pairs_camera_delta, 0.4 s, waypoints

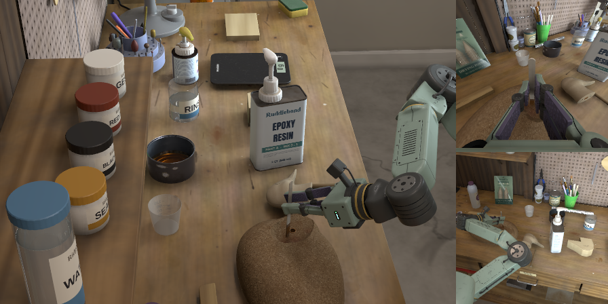R 124 101 1438, -75 9 66, 54 -49 68, 8. Base. Camera 1980, 0 -81 -59

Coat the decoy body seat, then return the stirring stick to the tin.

position x=+22 y=+0 z=+1 rotation rx=-0.1 ry=+0.0 rz=+0.0 grip=-8 | base forward=+0 left=+0 turn_left=+0.0
